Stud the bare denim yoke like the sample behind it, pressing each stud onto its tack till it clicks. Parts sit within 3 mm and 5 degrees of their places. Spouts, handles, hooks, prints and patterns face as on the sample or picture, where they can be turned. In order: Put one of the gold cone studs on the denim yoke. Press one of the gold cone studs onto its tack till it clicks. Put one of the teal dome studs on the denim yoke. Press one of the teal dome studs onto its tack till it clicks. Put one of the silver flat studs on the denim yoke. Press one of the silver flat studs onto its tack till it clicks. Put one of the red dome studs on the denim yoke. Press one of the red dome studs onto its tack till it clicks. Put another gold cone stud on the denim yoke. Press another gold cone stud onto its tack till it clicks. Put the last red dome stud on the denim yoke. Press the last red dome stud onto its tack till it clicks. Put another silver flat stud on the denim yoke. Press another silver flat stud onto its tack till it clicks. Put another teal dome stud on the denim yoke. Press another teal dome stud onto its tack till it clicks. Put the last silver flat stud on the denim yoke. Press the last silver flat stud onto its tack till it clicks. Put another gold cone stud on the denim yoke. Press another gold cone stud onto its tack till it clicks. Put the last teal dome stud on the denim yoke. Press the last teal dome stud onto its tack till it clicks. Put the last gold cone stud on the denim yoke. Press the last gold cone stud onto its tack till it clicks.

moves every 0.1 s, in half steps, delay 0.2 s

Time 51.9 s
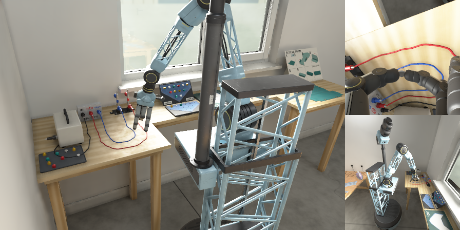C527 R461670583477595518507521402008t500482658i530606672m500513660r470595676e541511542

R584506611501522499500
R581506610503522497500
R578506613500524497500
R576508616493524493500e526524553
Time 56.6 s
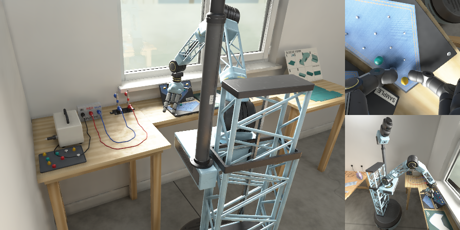C527 R506687649499600498465498406017t500480653i530622659m500521661r470622660e559537587

R499502493t500494509
R499478493t500493510
R500478494t500493509r500504496
R501486499t500496505r500504496
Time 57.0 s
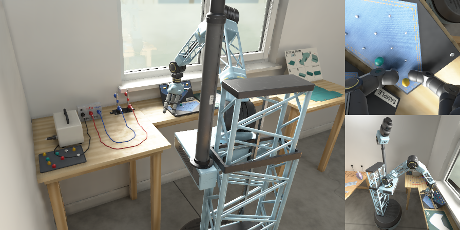C527 R506686649499600499465498406018t500479655i530624657m500521661r470622660e559536586

Rt500501499
Rt500502497
Rt500503497
hold
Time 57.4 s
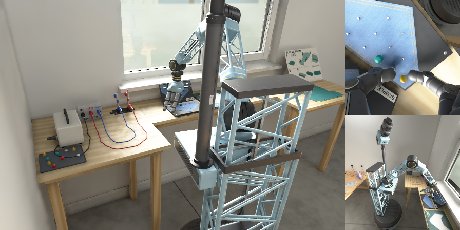C527 R506684649499600497465497406022t500476660i530624657m500521661r470622660e560535585

R500498500t500499499m500501499
R497488494t500498499m500502499
R492478486501498501500
R480476461508496503500
R466482436514496506500
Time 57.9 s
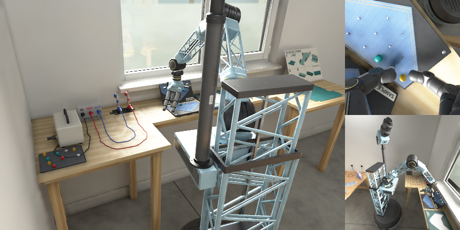C527 R505682648499600497466497406024t500475658i530624657m500522660r470622660e560534584

R452488410522494509500
R447494399527492513500
R445498391527488513500
R444498393520488512500
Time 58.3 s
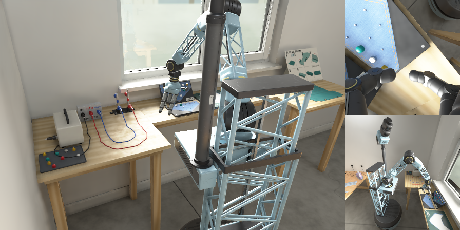C527 R497679632493599511469509405025t500475658i530624657m500523660r470622660e555523570

R441500396511488509500
R440500397504488504500
R438502398499488501500
R435500401496488501500
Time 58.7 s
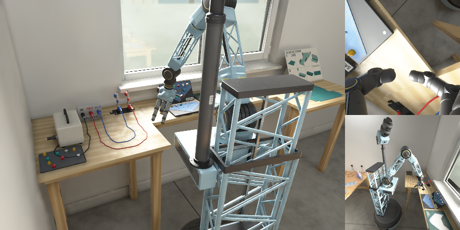C527 R487679614486597521475517405025t500475658i530624657m500523660r470622660e547517558

R434500403496488501500
R433500404496488501500
R430500404496488501500
R431502405496488501500
